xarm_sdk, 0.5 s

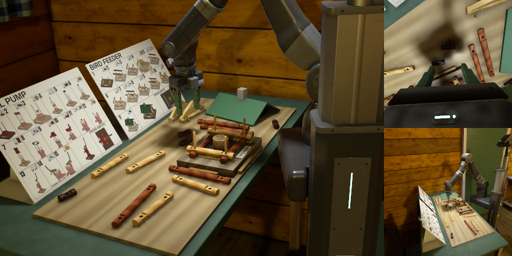R 297 416 122, 0 0 -100, 71 -70 0, 65. Base. Camera -1163 256 669, 92 9 -39, 8 -100 -6
arm.set_servo_cartesian([296.8, 415.7, 122.0, 180.0, 0.4, 45.2])
arm.set_gripper_position(502)
base.move(0.0, 0.0, 0.0)

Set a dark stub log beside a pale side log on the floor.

arm.set_servo_cartesian([324.1, 437.5, 72.6, 179.9, -0.1, 44.1])
base.move(-0.1, -0.1, 0.0)
